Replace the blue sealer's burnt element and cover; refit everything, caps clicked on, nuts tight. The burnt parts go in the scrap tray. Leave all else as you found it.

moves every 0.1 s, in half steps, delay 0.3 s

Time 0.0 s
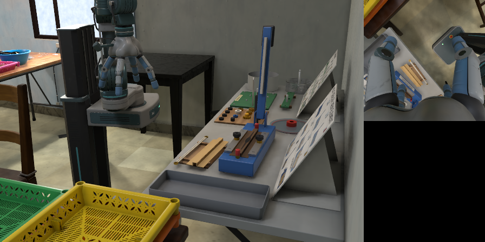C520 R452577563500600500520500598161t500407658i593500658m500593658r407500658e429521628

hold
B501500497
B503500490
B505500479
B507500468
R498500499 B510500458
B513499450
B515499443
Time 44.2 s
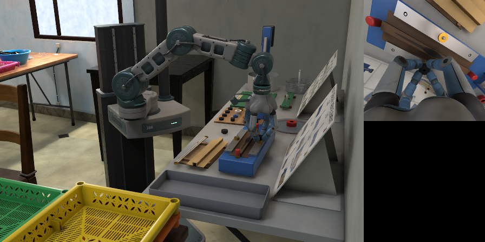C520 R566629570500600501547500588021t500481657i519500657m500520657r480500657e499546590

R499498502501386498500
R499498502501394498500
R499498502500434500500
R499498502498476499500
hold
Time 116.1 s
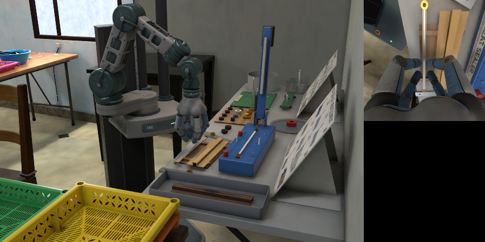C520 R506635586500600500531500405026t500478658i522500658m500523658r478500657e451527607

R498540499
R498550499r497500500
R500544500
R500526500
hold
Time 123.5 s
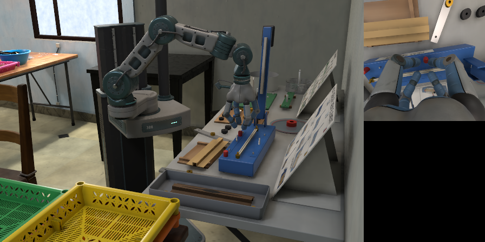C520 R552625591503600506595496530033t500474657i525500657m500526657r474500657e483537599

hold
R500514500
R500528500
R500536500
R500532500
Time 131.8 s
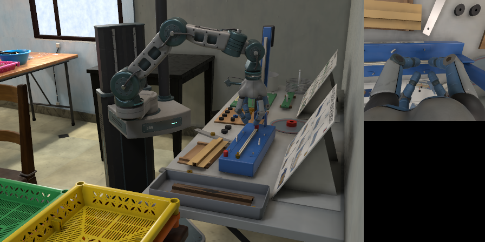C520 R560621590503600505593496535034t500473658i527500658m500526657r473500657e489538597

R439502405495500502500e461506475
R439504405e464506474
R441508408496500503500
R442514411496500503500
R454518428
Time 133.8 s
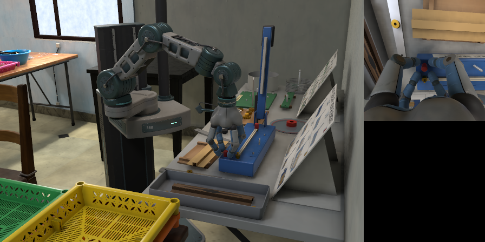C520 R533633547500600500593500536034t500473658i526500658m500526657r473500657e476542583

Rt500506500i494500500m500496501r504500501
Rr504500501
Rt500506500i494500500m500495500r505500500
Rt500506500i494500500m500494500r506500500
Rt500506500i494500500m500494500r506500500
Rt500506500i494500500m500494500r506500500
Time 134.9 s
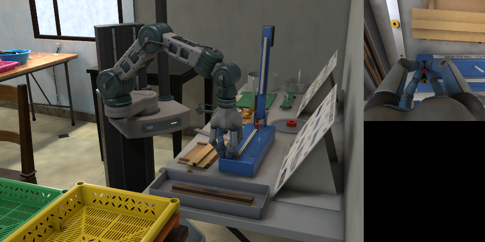C520 R533633547500600500593500536013t500485659i515500659m500517659r484500659e476542584

Ri463500471m500462471r537500472
Rt500519489i471500480m500468479r529500481
Rt500518490i472500481
hold
hold
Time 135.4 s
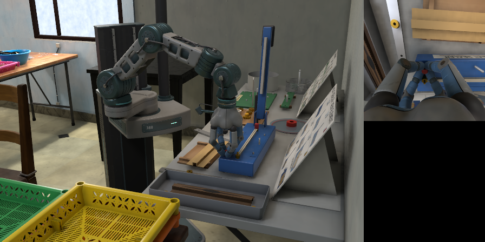C520 R533633547500600500593500536009t500488656i513500657m500516658r485500657e476542583

R500482500
R504466500
R521458492
R540462481
R542486480
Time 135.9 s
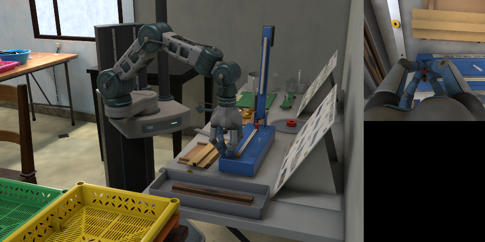C520 R533630547500600500593500536010t500488657i513500657m500516658r485500657e476541584

R534508485t500520488i469501478m500465475r533501477
R519512493t500523485i465501474m500461471r536501473
Ri465501474r536501473
Ri465501474r536501473
R498500499t500522486i466501474r536501473
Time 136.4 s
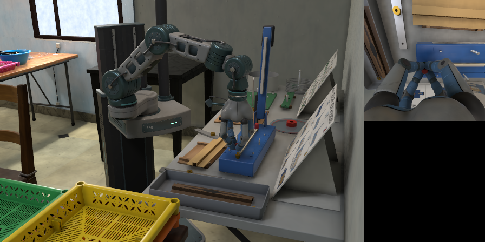C520 R542627544499600500593500536009t500488657i513500657m500516658r485500657e483544581

hold
Ri466501474r536501473
Ri466501474m500461470r536501473
R499502497i466501474r536501473
R499508497i466502474r536502473
R500516500i466502474r536502472
R499522502i466502474r536502472
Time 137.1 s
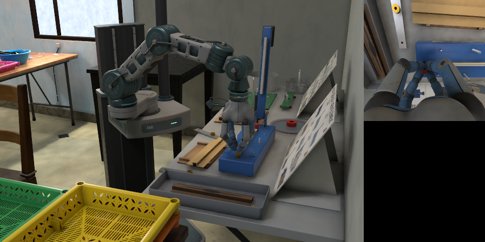C520 R542627543500600500593500536009t500488656i513500657m500516658r485500657e483544581

R500524500i466502474r536502472e501514498
R500520500t500520488i468502477m500464473r533502476
Rt500518490i471502480m500467477r530502479
Rt500520487i467502476m500463473r534502475
Rt500523485i464502472m500460468r537502471
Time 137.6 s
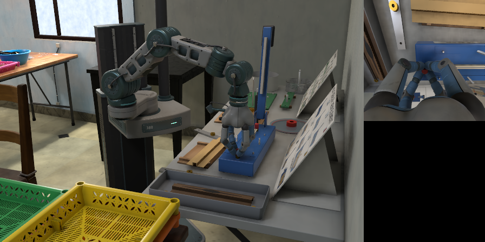C520 R542631543500600500593500536009t500488656i513500657m500516658r486500657e483546580

Rt500524484i463502470m500458466r539502469
R500508500i463502471m500459467r539502469
R500502500i463502471r539502469
R500498500i463502471r539502469
R500496500i463502471r539502469
Ri463502471r539502469
R500496500t500523485i463503471r539503469
Ri463503471r539503469
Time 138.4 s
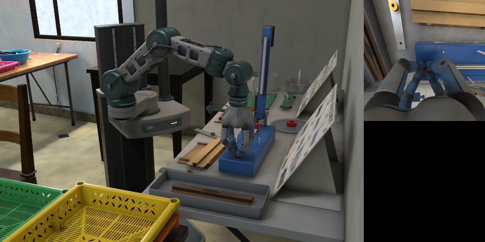C520 R542631543500600500593500536009t500488656i513500657m500516658r486500657e483546580

Ri463503471r539503469
Ri463503471r539503469
Rt500512493i479502488m500476486r522502487
R500494500t500501500i499500500m500501500r499500500
Rt500498500i502500500m500502500r498500500
Rt500496500i504500500m500504500r496500500
Rt500489499i510500499m500509499r491500499
Rt500482500i517500499m500515499r485500500
Rt500487501i513500500m500510500r489500500
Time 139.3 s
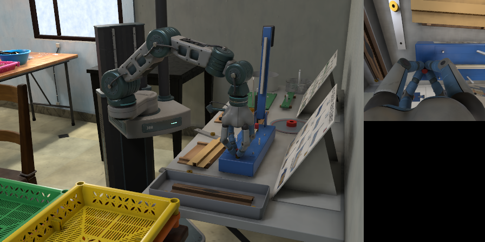C520 R542631543500600500593500536014t500486657i516500658m500519658r483500658e483545580

Ri507500500m500505500
hold
hold
R500490500
R500472500
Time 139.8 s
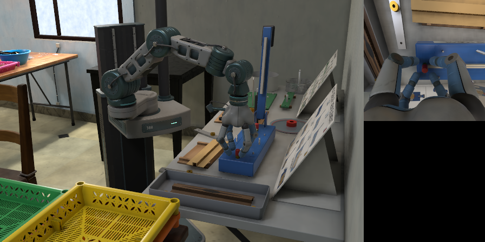C520 R542630543500600500593500536043t500469658i531500657m500531658r470500657e483545580

R493460510500508500500
R484458525500522500500
R471468544500546500500
R459482563500574500500
R452496575500594500500
R447506579502604501500e447474546
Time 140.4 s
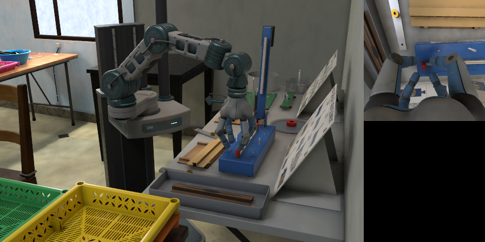C520 R540622547500600500597500525043t500469658i531500657m500531658r470500657e478540585

R448516577502606501500e450484545
R449526575502606501500
R457540568502600501500
R466552553503590499500
R478554534503566499500
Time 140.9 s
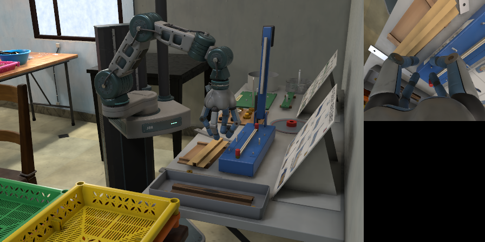C520 R527623566500600499580499440043t500469658i531500657m500531658r470500657e464533597

R488544516500536500500
R496530505500516500500
R499514502
hold
hold
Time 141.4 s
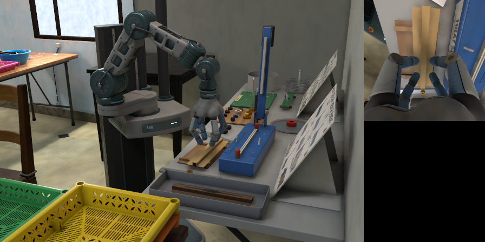C520 R520636577500600499532500405043t500469658i531500657m500531658r470500657e463533600

R502514501
R503528504
R502536505500502500500
R501534503
R499520502
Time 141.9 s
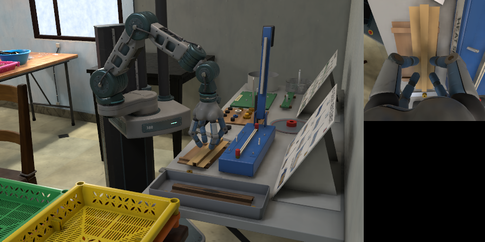C520 R520639577500600500531500405043t500469658i531500657m500531658r470500657e465534600

hold
hold
Rt500505500i495500500m500495500r505500500
hold
Rt500505500m500495500r505500500
Rt500505500i495500500m500495500r505500500
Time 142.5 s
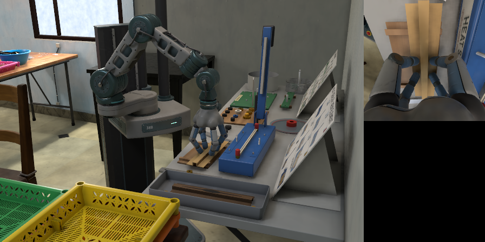C520 R520643577500600500530500405042t500470657i530500657m500531657r470500657e466536599

Rt500505500i495500500m500495500r505500500
Rt500502500i495500500m500495500r505500500
Rt500503499i495500498m500495498r505500498
Rt500509496i487500494m500487494r513500494
Rt500514493i479500489m500479489r521500489
Rt500514492i478500488m500478488r521500488
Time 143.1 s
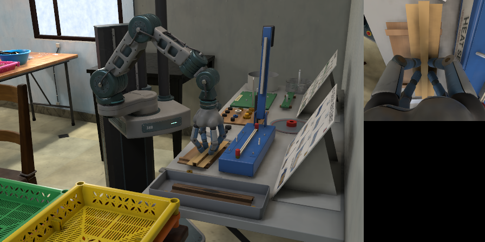C520 R520643578500600500530500405030t500476658i524500658m500524658r476500658e466535599

Rt500513493i479500489m500479489
hold
Rm500480490r520500490
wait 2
R498486499
R501466498
R512440497500498500500
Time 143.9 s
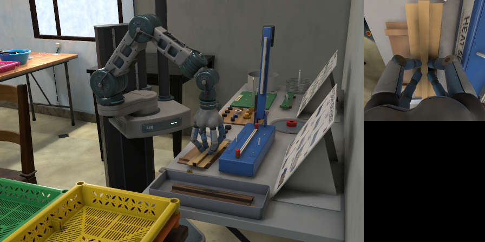C520 R520644578500600500530500405025t500478656i522500657m500522657r479500656e466536599

R530426497
R554432492502496501500e516502494
R577446487
R591464485499496502500
R597478486499494502500
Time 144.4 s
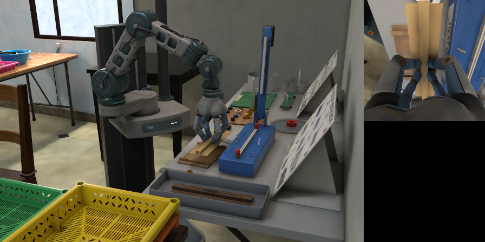C520 R526629577501600500532500405025t500478656i522500657m500522657r479500656e465533600

R595488487
R586496487500496500500
R562506491
R537514496
R515510496499500497500
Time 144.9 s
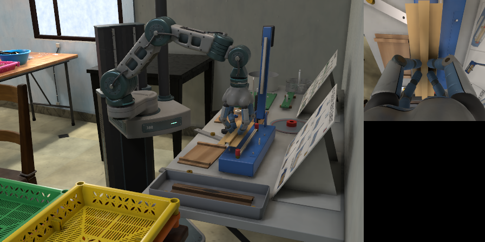C520 R550623573499600501535501406025t500478656i522500657m500522657r479500656e484540594

hold
R500500500
hold
hold
R499500502
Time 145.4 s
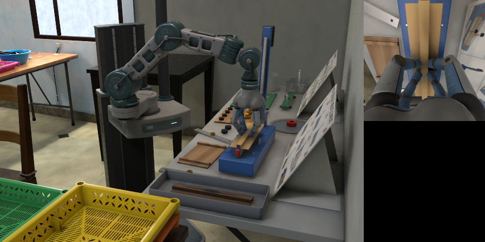C520 R555625572500600500536500407025t500478656i522500657m500522657r479500656e489542593

R498504504500502500500
R499512502
R500520500
R500526500
R500530500
R500528500t500512495
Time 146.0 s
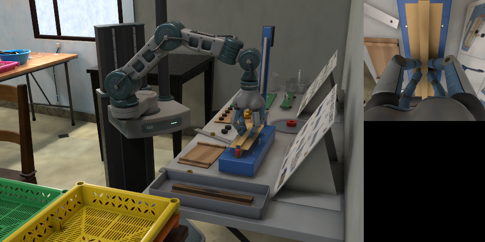C520 R555627573500600500535500406025t500478656i522500657m500522657r479500656e489542593

R500524500
R498516499
hold
R498516499
hold
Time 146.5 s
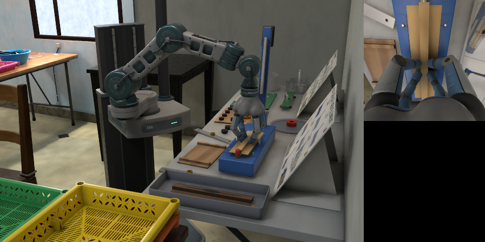C520 R556632573500600500535500406025t500478656i522500657m500522656r479500656e490544593

hold
hold
hold
hold
hold
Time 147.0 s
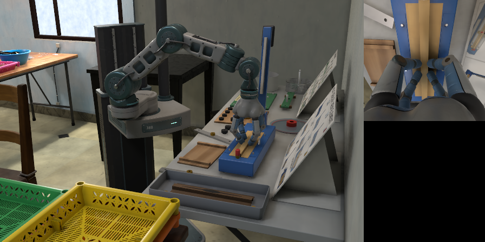C520 R555634573500600500535500406026t500478656i523500657m500523657r478500657e490544592

Rt500510495i484500492m500484492r516500492
Rt500504498i494500497m500494497r506500497
Rt500499500i501500500m500501500r499500500
Rt500497500i503500500m500503500r497500500
Rt500495500i504500500m500504500r495500500
Rt500494500i506500500m500506500r493500500
Rt500493501i507500501m500507501r492500501
R500502500t500497501i507500501m500507501r493500501
R500500500i506500502m500506502r494500502
R500486500t500499501i503500501m500504501r496500501
R498466499t500502499i495500499m500496499r505500499e490492502
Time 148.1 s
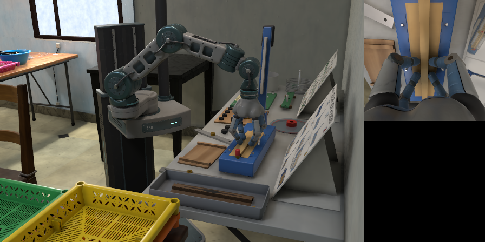C520 R555634573500600500535500406041t500470657i529500657m500529657r470500657e490544592

R485454491500492500500t500500501i499500500m500498500r502500500e476486504
R466458479500482500500t500500501i499500500e463480498
R438474462500458500500t500499501e450478494
R417492450500434500500e437480493
R407500443500420500500t500500499e436484490
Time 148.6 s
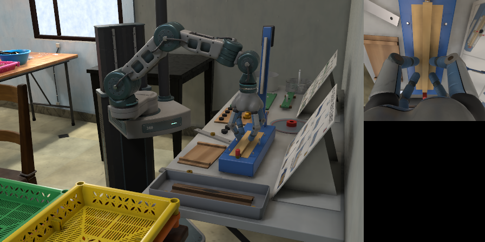C520 R552626571500600500541500409042t500470658i530500657m500530657r470500657e486541592

R404504441500416500500e439486489
R404510441500414500500e438488491
R404512441499414502500e443494493
R406518442499414502500
R407526445499416502500
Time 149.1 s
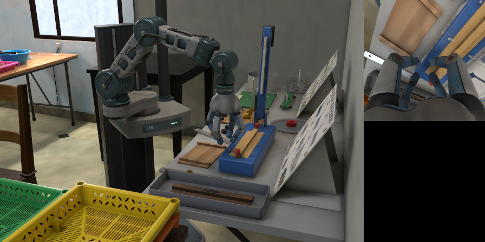C520 R528626556501600500590499457042t500470657i530500657m500530657r470500658e469537590

R416540449500422500500
R429548458500434500500
R455550472499458502500
R477542487499480502500
R493524497
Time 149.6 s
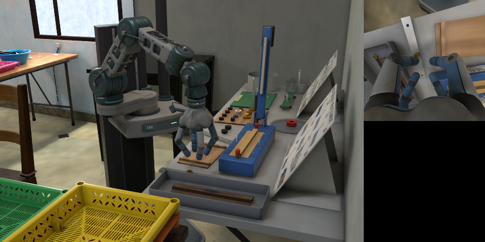C520 R505634542501600500596499528042t500469657i530500657m500530657r470500658e457537586

R496508498
hold
hold
R500514500
R500530500
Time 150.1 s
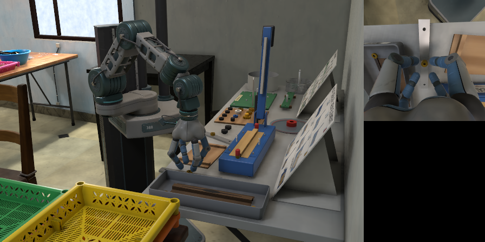C520 R502640540500600500593500536042t500469657i530500657m500530657r470500658e458539584

R500536500500498500500
R500532500
R500520500
hold
hold
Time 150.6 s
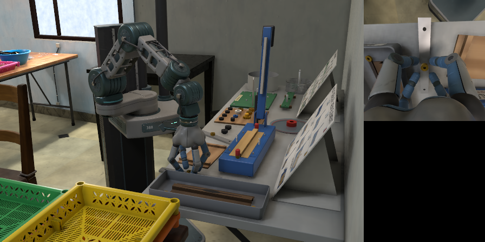C520 R502647540500600500593500537042t500469657i530500657m500530657r470500658e460542583

Rt500504500m500495500r505500500
hold
Rt500504500m500500499r501500500
Rt500502499i493500498m500493497r506500497
Rt500503498i491500497m500491496r509500496
Rt500504498i490500497m500490497r509500497
Ri493500498
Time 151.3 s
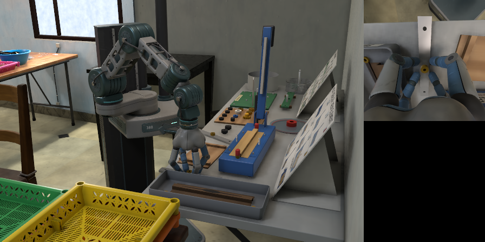C520 R502648540500600500593500537038t500472657i530500657m500529657r472500658e460542582

hold
Rt500503499i495500498m500494498r506500498
R498502499t500503499i494500498m500493498r507500497
R498488499t500504499i493500497m500492497r508500497
R500468500500502500500i492500497m500491496r509500496
R507448503500506500500t500505498i491500496m500490495r511500495
